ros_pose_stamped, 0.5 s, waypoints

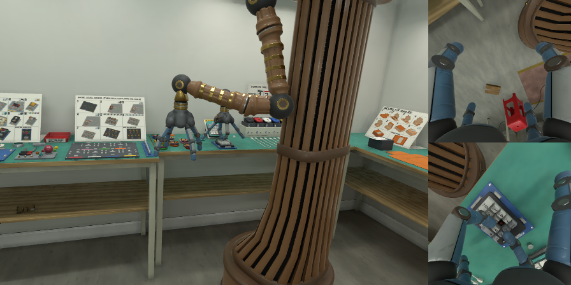R 561 -27 824, -7 2 -100, 93 -35 -8, 28, tips 0 -24 163, 138 0 164, 0 23 163, -140 0 163. L 199 538 915, 0 0 -100, 0 -100 0, 195, tips 0 110 179, 110 0 179, 0 -110 179, -110 0 179. Base. Camera -855 1211 1276, 75 -62 -25, -62 -78 7
right_pose: {position: {x: 0.5606, y: -0.0272, z: 0.8237}, orientation: {x: -0.822, y: -0.569, z: 0.023, w: 0.030}}
right_gripper: {position: 0.0277}
right_thumb: {thumb_x: 0.0000, thumb_y: -0.0240, thumb_z: 0.1629}
right_index: {index_x: 0.1379, index_y: 0.0000, index_z: 0.1642}
right_middle: {middle_x: 0.0002, middle_y: 0.0234, middle_z: 0.1627}
right_ring: {ring_x: -0.1401, ring_y: 0.0000, ring_z: 0.1628}
left_pose: {position: {x: 0.1988, y: 0.5384, z: 0.9148}, orientation: {x: 1.000, y: 0.000, z: -0.001, w: 0.000}}
left_gripper: {position: 0.1954}
left_thumb: {thumb_x: 0.0000, thumb_y: 0.1098, thumb_z: 0.1788}
left_index: {index_x: 0.1098, index_y: 0.0000, index_z: 0.1788}
left_middle: {middle_x: 0.0000, middle_y: -0.1098, middle_z: 0.1788}
left_ring: {ring_x: -0.1098, ring_y: 0.0000, ring_z: 0.1788}
base: {forward: 0.0000, left: 0.0000, turn_left: 0.000}

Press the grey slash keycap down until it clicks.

right_pose: {position: {x: 0.5580, y: -0.0259, z: 0.8130}, orientation: {x: -0.822, y: -0.568, z: 0.027, w: 0.036}}
right_gripper: {position: 0.0304}
right_thumb: {thumb_x: 0.0000, thumb_y: -0.0250, thumb_z: 0.1627}
right_index: {index_x: 0.1460, index_y: 0.0000, index_z: 0.1575}
right_middle: {middle_x: 0.0002, middle_y: 0.0251, middle_z: 0.1627}
right_ring: {ring_x: -0.1480, ring_y: 0.0000, ring_z: 0.1558}
left_pose: {position: {x: 0.1987, y: 0.5383, z: 0.9149}, orientation: {x: 1.000, y: 0.000, z: -0.001, w: 0.000}}
base: {forward: -0.0001, left: 0.0000, turn_left: 0.000}
